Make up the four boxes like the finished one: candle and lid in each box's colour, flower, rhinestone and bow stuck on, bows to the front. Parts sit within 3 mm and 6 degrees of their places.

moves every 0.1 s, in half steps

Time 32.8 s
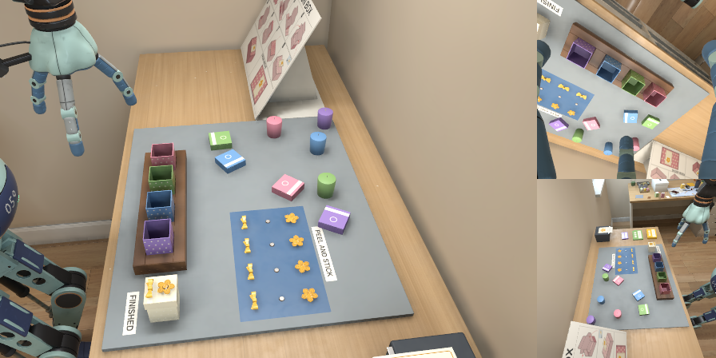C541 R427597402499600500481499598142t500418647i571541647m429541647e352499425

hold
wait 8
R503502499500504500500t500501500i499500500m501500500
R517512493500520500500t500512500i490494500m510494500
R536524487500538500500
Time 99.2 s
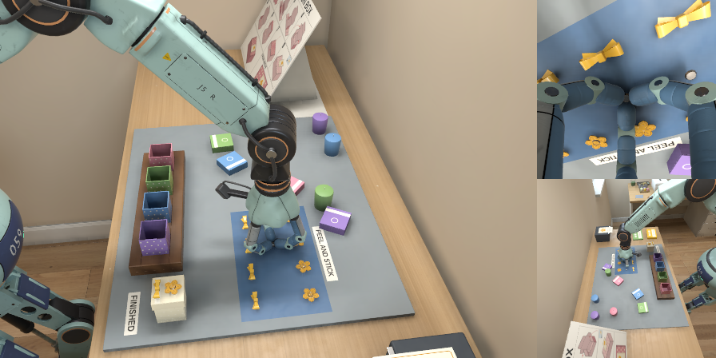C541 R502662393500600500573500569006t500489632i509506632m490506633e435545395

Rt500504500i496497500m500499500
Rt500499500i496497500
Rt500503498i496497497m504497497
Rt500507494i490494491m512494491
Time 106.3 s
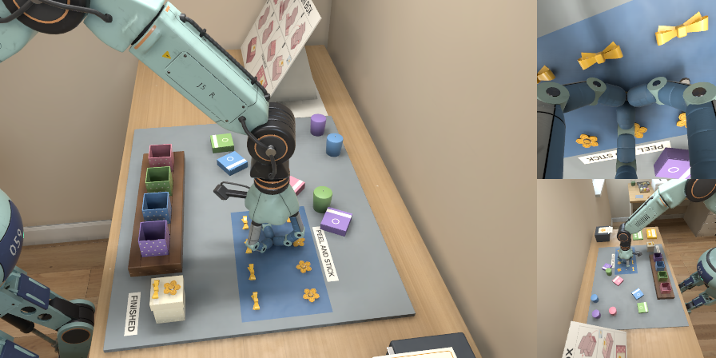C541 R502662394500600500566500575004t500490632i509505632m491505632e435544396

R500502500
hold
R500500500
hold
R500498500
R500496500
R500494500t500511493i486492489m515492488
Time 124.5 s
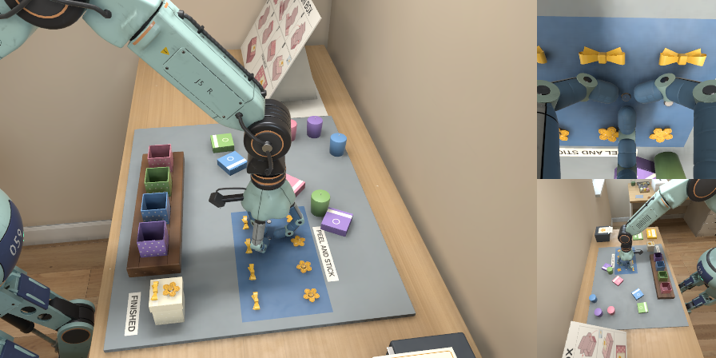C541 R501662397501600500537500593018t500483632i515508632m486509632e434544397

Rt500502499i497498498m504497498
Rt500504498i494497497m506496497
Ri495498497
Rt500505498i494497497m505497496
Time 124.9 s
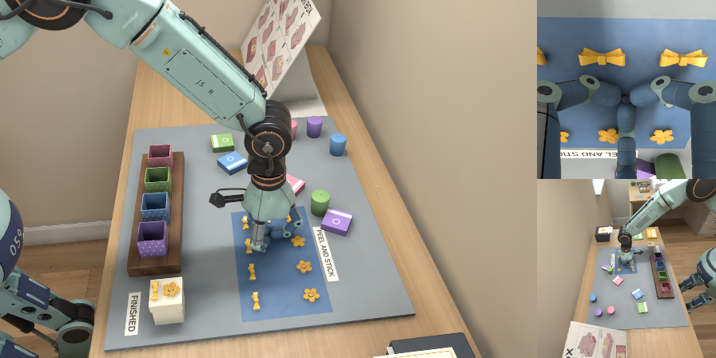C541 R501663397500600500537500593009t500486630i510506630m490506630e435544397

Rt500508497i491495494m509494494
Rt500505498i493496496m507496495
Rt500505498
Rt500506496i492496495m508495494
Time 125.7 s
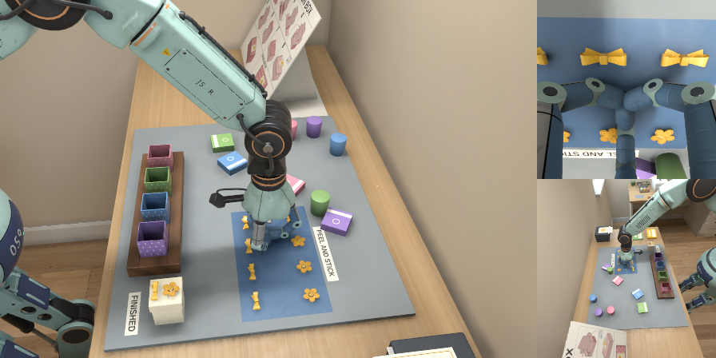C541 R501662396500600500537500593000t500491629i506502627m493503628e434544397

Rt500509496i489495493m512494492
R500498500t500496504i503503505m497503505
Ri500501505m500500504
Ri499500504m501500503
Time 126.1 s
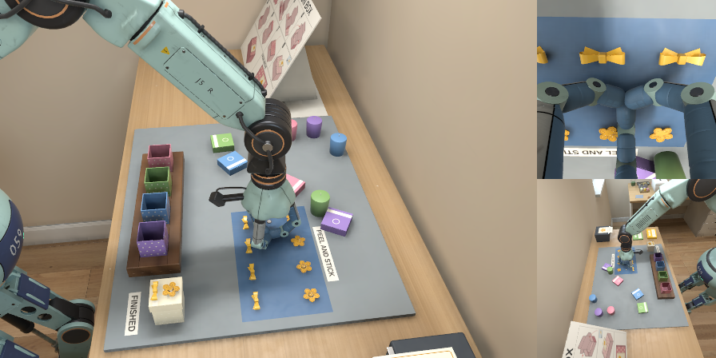C541 R501662397500600500537500593001t500489631i507503630m494503630e434543397

R500502500m502499502
Ri497499502m503499502
Rt500505497i495498496m506498496
Rt500510494i488495490m512494490
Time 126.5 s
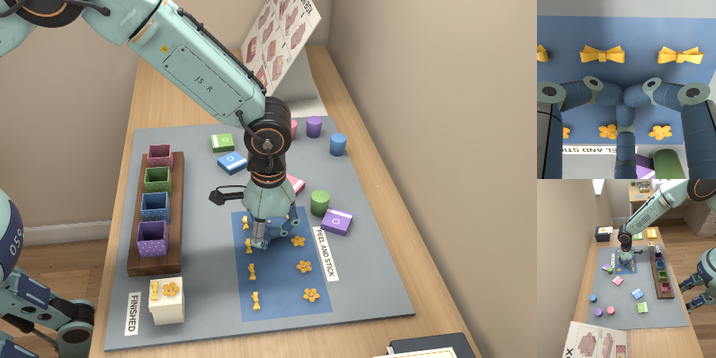C541 R501661397500600500537500593000t500488632i506502632m494502632e434543397

R500500500t500514491i484492485m516492485
hold
hold
Rm515491486
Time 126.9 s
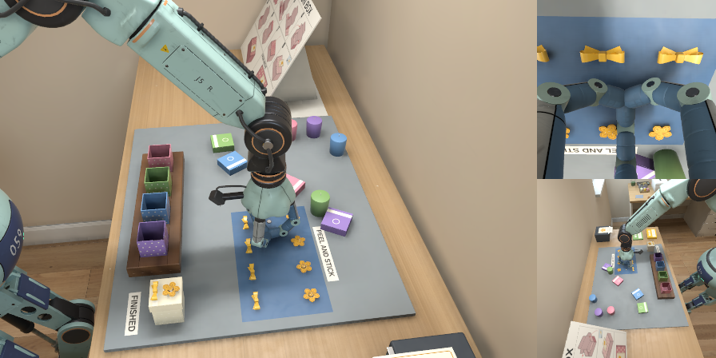C541 R501661397500600500537500593000t500492631i506501631m495502631e434543397

Ri485493486
Rt500510493i486493487m514492487
R500498500t500506495i491495491m509495491
R500494500t500497499i502501498m498501497
R500490500t500491501i510506501m489506501
R500488500t500490502i512507502m488506502
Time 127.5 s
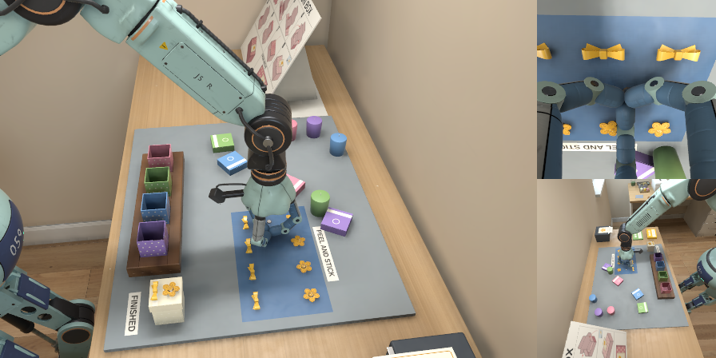C541 R501660397500600500537500593008t500487631i510504630m490505630e434542397

Ri509506503
Rm496502502
Rt500500501i501501501
Ri499500500
Ri499500500m501500499
R500504500m501500500
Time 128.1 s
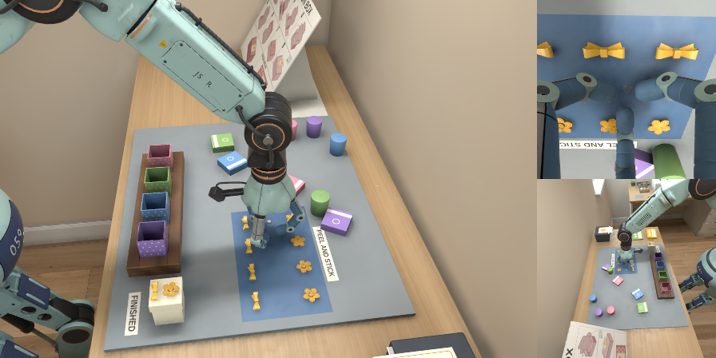C541 R501659397500600500537500593020t500482633i516508632m483508633e433542397

R499512502
R499514502i499500500m501500500
R499514502t500501500m501500500
R498510499
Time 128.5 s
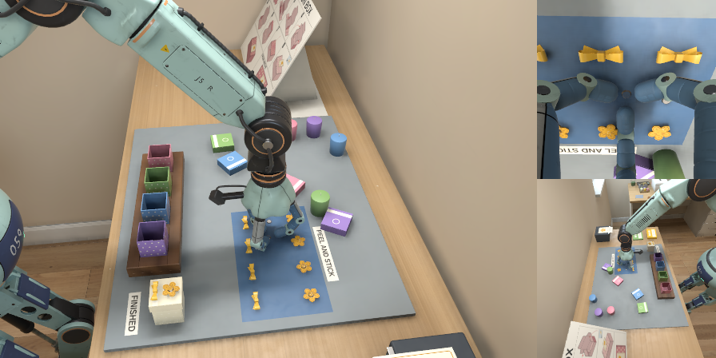C541 R501662397500600500537500593019t500482633i515508632m484508633e434543398

R498508499
Rm501500500
R500504500
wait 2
Rt500504500i496498500m504498500
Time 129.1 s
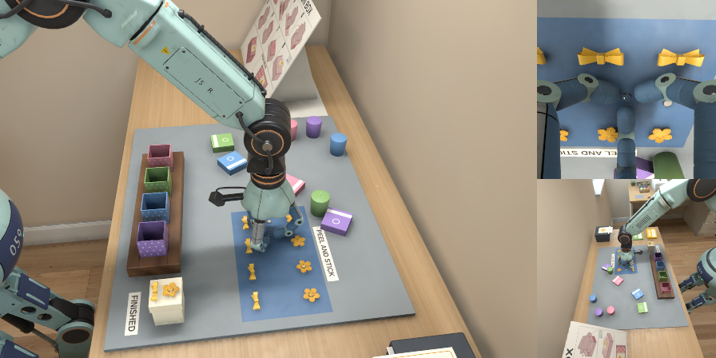C541 R500662397500600500537500593017t500484632i515508632m486508632e434543398

hold
Rt500504500m504498500
Rt500504501i496498501m504498501
Rm504498501
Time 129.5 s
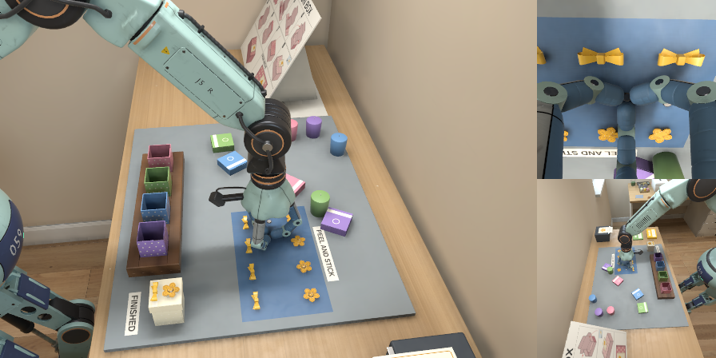C541 R501662397500600500537500593007t500489632i510506632m490505632e434544398

Rt500504501i496498501m504498501
Rt500504500i496498500m502499500
Rt500501499i497499498m503499498
Rt500506494i491495492m509495492
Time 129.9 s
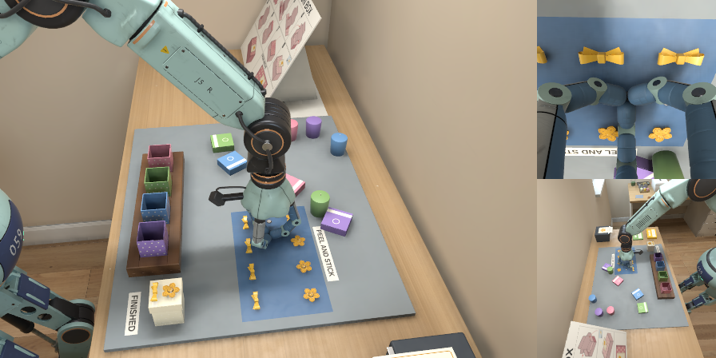C541 R501662397500600500537500593004t500491633i509505633m491505633e434543398

Rt500511491i485491486m515491486
Rt500513490i483490485m518490484
hold
hold
hold
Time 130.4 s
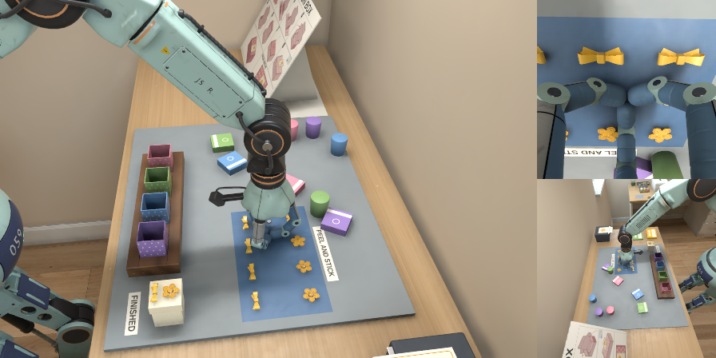C541 R501662397500600500537500593004t500491632i509505632m491505633e434543398

hold
hold
R500502500
hold
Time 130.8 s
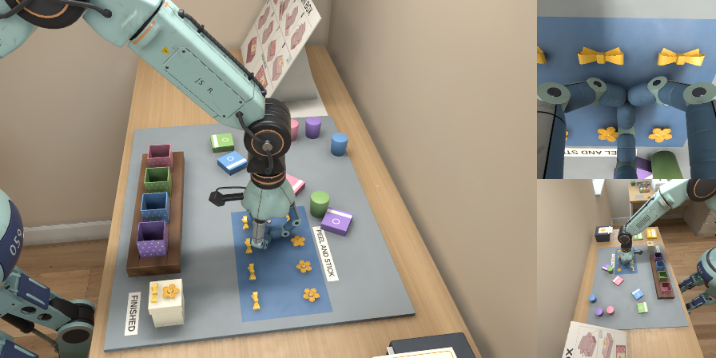C541 R500662397500600500537500593004t500491633i509505632m491505633e434543398

hold
R500500500
hold
hold
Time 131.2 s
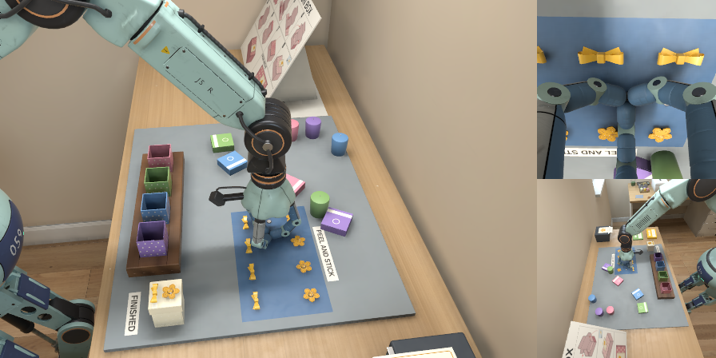C541 R501662397500600500537500593004t500491633i509505633m491505633e434543398

R500498500
hold
R500496500
R500494500
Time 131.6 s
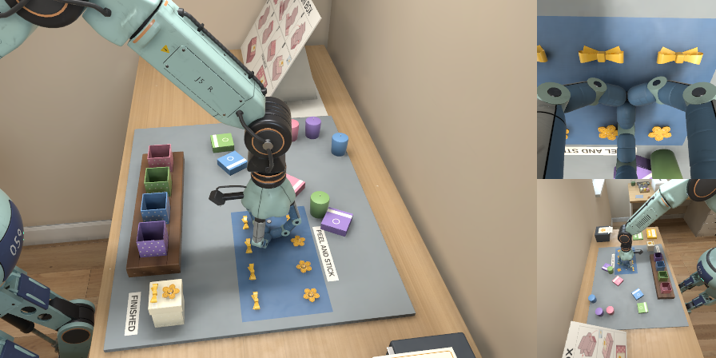C541 R501661397500600500537500593004t500491633i509505633m491505633e434543398

hold
R500498500
hold
hold
R527496494
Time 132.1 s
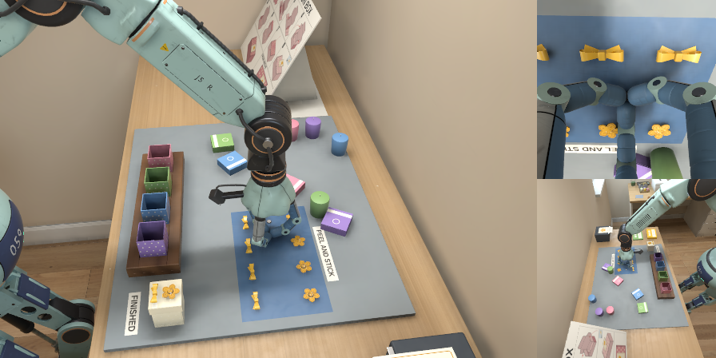C541 R501660397500600500537500593004t500491633i509505633m491505633e434543398

R557494487
R566494484
R559494486
R534496492
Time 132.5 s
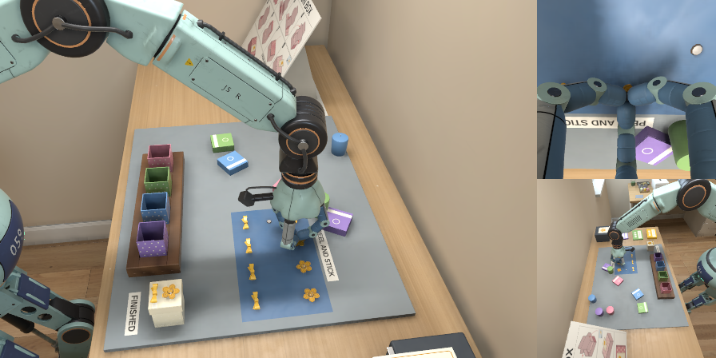C541 R514659394500600500537500593004t500491633i509505633m491505633e439552396

hold
hold
hold
hold
R500504500
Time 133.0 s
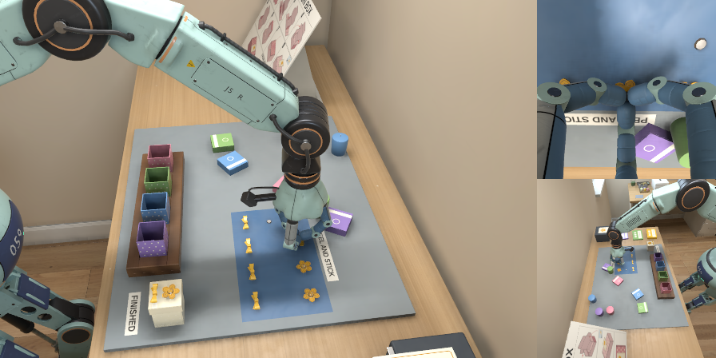C541 R514659394500600500537500593004t500491633i509505633m491505633e439553396

R502508501
R502510501
R500508500
R500508500
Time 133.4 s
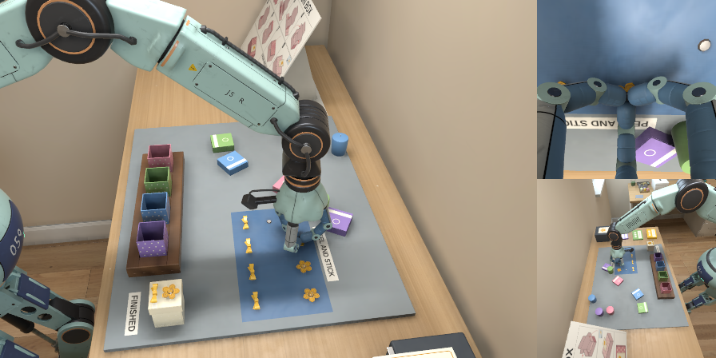C541 R515661394500600500537500593004t500491633i509505633m491505633e440554396

R500508500
hold
R500500500
hold
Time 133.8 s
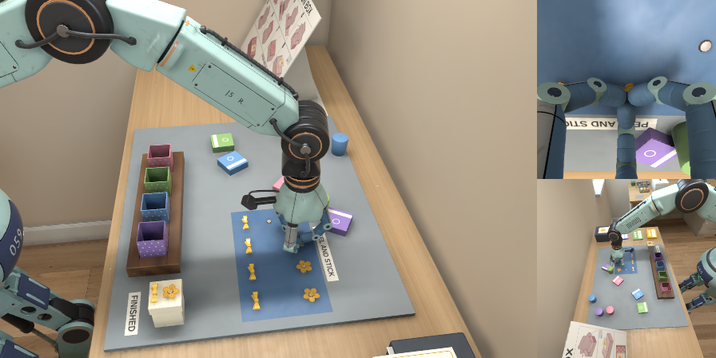C541 R515661394500600500537500593004t500491633i509505633m491505633e440554396

hold
hold
hold
hold
Rt500507495i490494493m511495492
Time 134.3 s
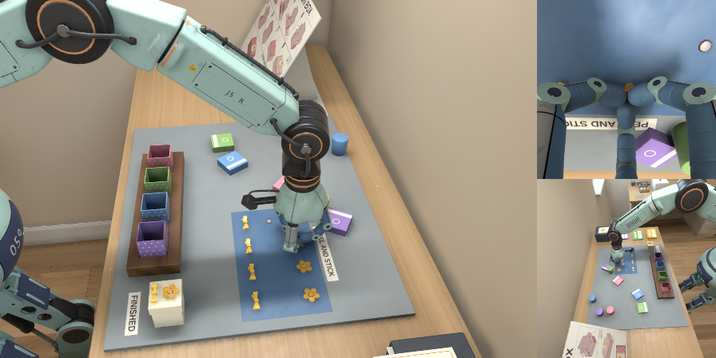C541 R515661394500600500537500593004t500491633i509505633m491505633e440554396

Rt500501499i499499499m501499499
Rt500498500i502501500m498501500
Rt500496500i504502500m496502500
Rt500492500i507504500m493504500
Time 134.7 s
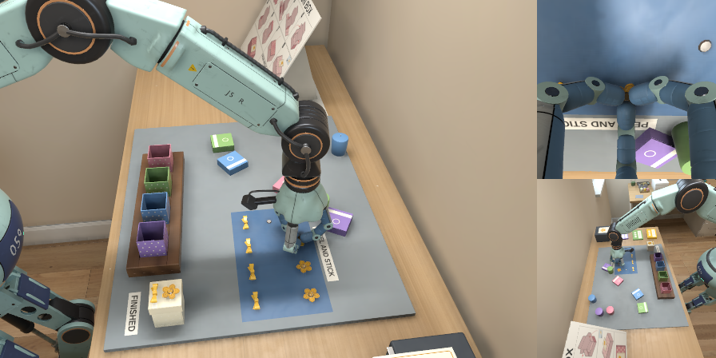C541 R515661394500600500537500593008t500488633i511506632m489506633e440554396

Rt500494500i505503500m495503500
hold
hold
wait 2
R500496500
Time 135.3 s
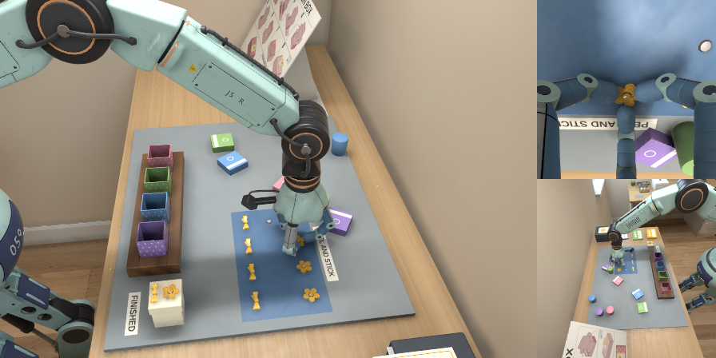C541 R515661394500600500537500593018t500483632i515508632m485508633e440554396

R500488500
R492486499
R478492497
R472500495
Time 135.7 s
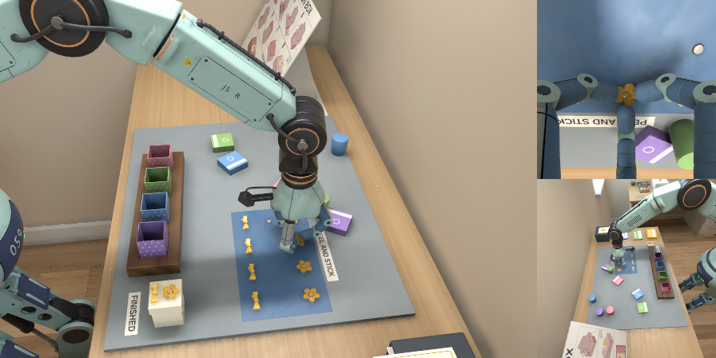C541 R513659394500600500537500593018t500483633i515508632m485508633e438551396

R482504498
R496508501
R502508501
R502508501
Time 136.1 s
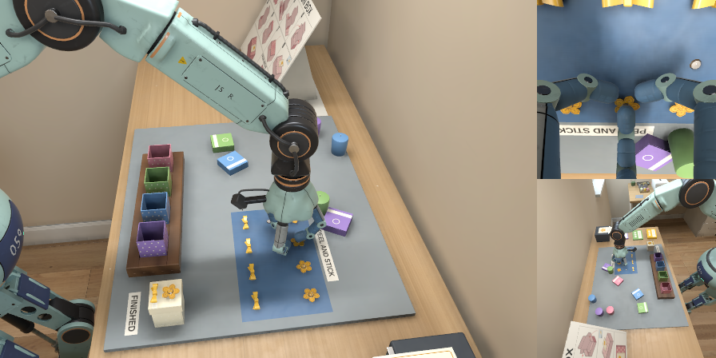C541 R510660393500600500537500593018t500483633i515508632m486508632e438550396

R500504500
hold
hold
R498496499
R497490503500502500500m499501502
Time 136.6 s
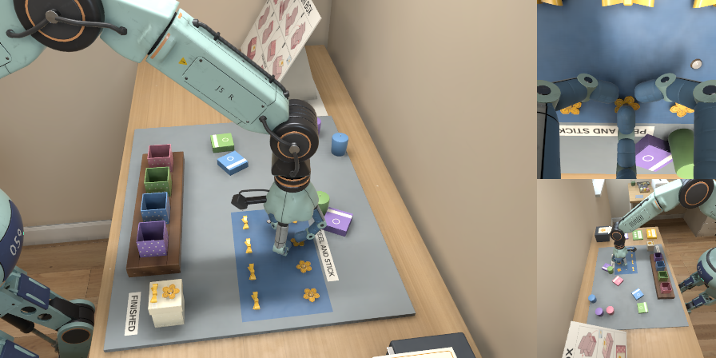C541 R510660393500600500537500593018t500483633i515508632m486508632e438550396

R489480515500514500500
R479474531500528500500m500501500
R471468543500538500500m500500499
R467466550500542500500
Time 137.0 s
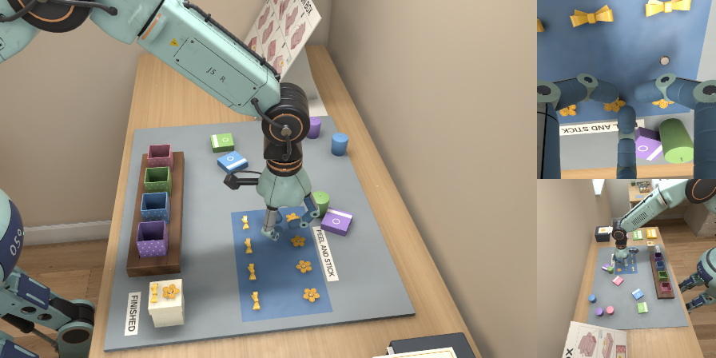C541 R506655399501600500553500585018t500483633i515508632m485509633e434544399

R469478544500538500500
R477498532499530502500
R487516519501520503500
R494524511502510501500
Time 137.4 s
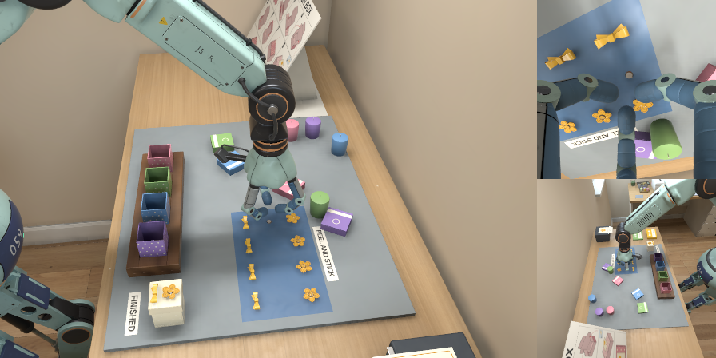C541 R501653407500600499572500570018t500483633i515508632m485509632e432540402

R498518506
hold
R500500500500500500500
hold
R499502497
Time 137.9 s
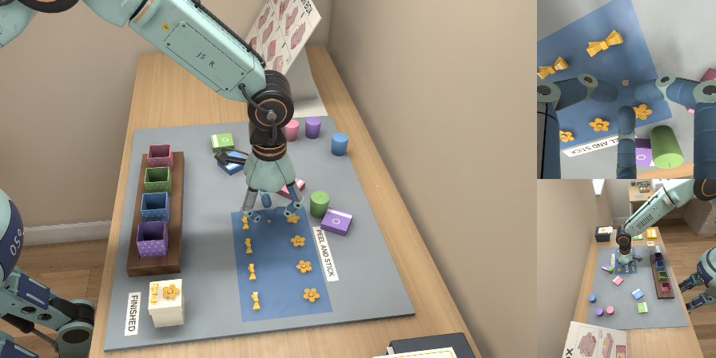C541 R501656407500600500573500569018t500483633i515508632m485509632e432540403

R499514497
R499524497
R498528499
R500526500
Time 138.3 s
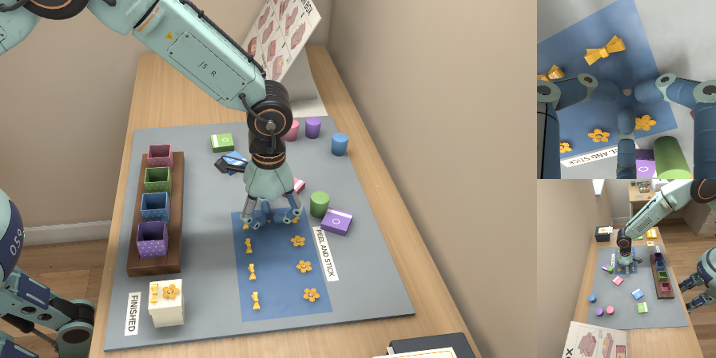C541 R500660407500600500573500569018t500483633i515508632m485509632e433543403

R500520500
R500512500
hold
Ri500500501
Rm500500501
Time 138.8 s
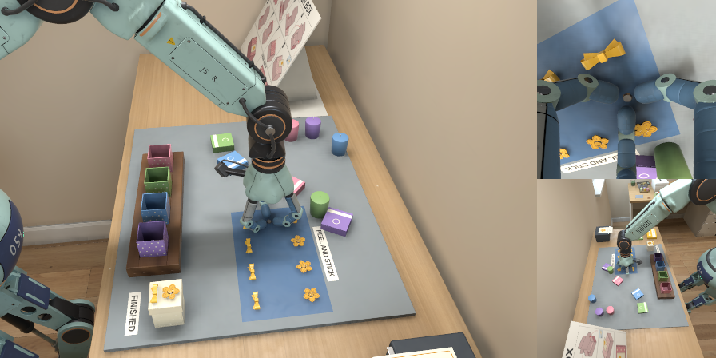C541 R501662407500600500573500569018t500483632i515508632m485508632e434544403

hold
hold
Rt500499501
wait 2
Rt500500501i499500501m501500501
Rt500504501i496498501m504498501
Rm504498500
R500506500t500504500i496498500m504497500
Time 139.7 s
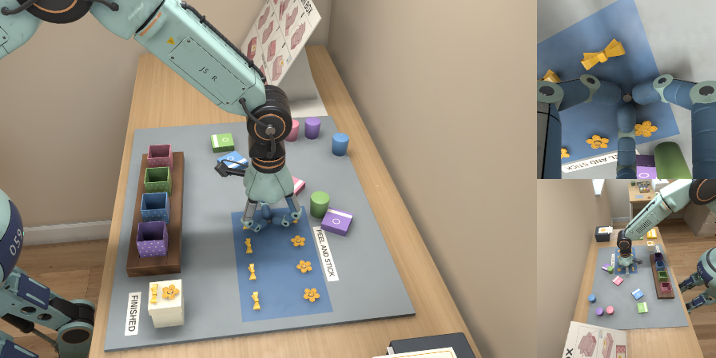C541 R501662407500600500573500569012t500486632i512507632m488507633e434544403

Rt500504500i496498500m504497500
Rt500504500i496498500m504498500
Rt500504501i496498501m500500501
Rt500504500i500500501m499501500
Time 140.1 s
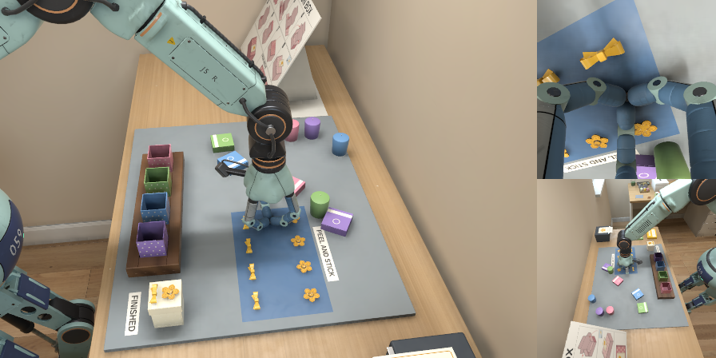C541 R501662407500600500573500569005t500490632i509505632m491505632e434544403

Rt500502499i497498498m504498498
Rt500506495i491494492m511494492
Rt500510491i485490486m517490486
Rt500512491i483490486m518490485
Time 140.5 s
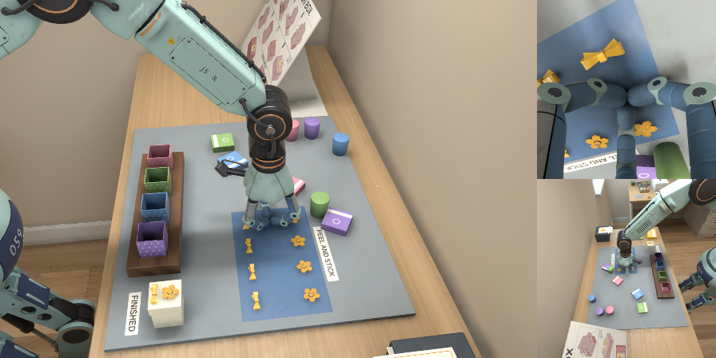C541 R501662407500600500573500569004t500491632i509505632m490505632e434544403

Ri483491486
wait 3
R500504500
hold
hold
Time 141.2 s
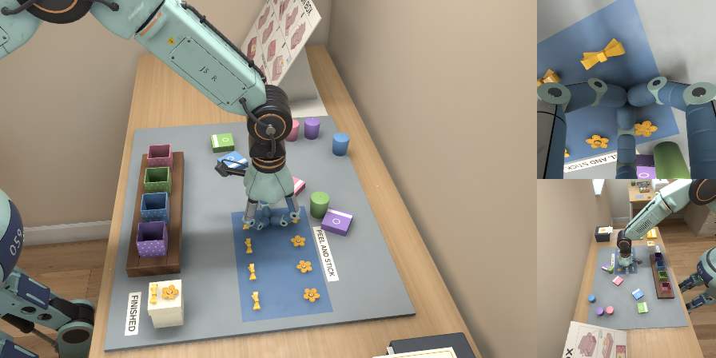C541 R501662407500600500573500569004t500491632i509505632m491505632e434544403

hold
R500502500
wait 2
R498500499
hold
R500496500
R500494500
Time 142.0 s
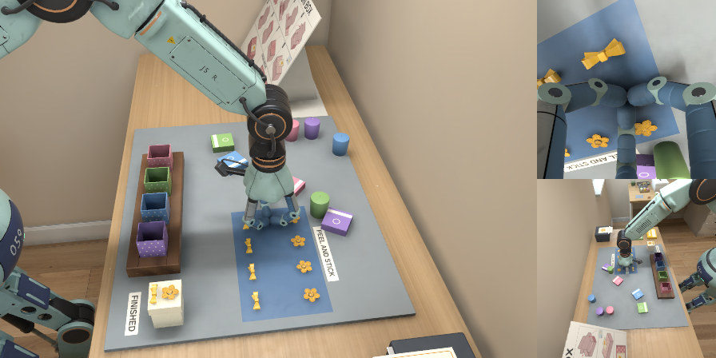C541 R501662407500600500573500569004t500491633i509505632m491505633e434544403

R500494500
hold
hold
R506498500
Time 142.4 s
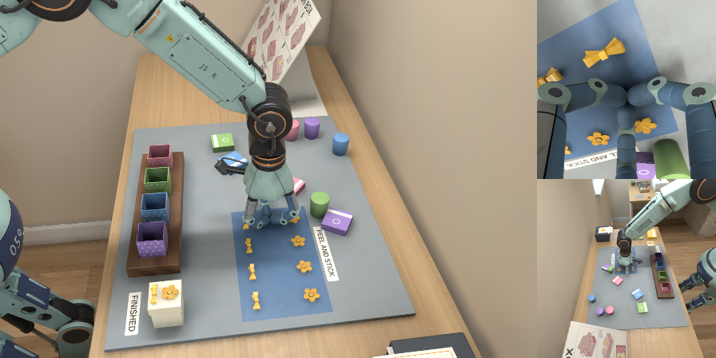C541 R501661407500600500573500569004t500491633i509505632m491505633e434543403

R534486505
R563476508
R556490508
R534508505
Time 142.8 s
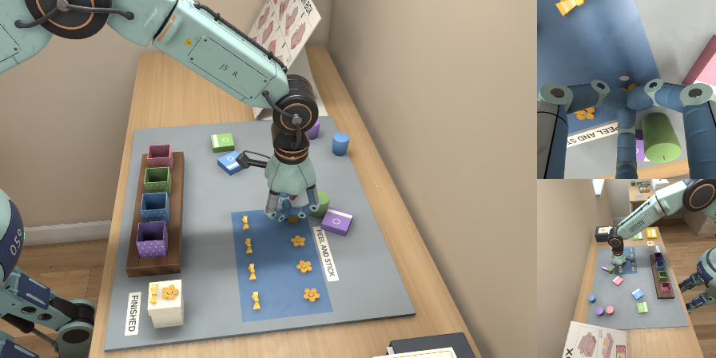C541 R511658408500600500573500569000t500494631i506504630m494504630e437549403

R514510502t500510493i485491488m515491488
hold
Rm515491487
Rt500511492i485491487
Rm516491486
